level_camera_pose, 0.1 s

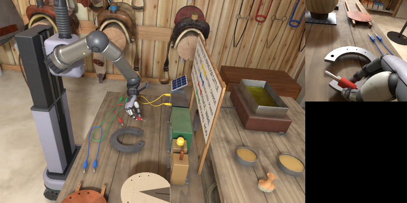R -28 670 879, 49 82 -28, -61 9 -79, 4, tips 13 28 105, 13 51 106, 5 37 55, -8 34 49. Base. Camera 759, 4 54 84, 100 -7 0
R493667470549582472439509421004t500500500i500500500m500500500r500500500 B500500500

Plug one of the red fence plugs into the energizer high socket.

R499667460552582478455505411000t501509497i502491497
